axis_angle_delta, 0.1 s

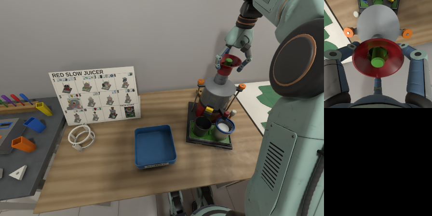R 511 -153 333, 0 0 -100, 73 68 0, 78, tips 0 -53 147, 38 21 145, -39 22 146. Base. Head -8 51. Camera 57 199 644, 62 -9 -78, -14 -99 0

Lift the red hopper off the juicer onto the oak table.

position: -0.1 0.0 4.7; gripper: 6.3; thumb: 0.0 0.7 0.0; index: -0.8 -0.4 0.0; middle: 0.8 -0.5 0.0
base: 0.0 0.0 0.0
head: 0.2 0.0
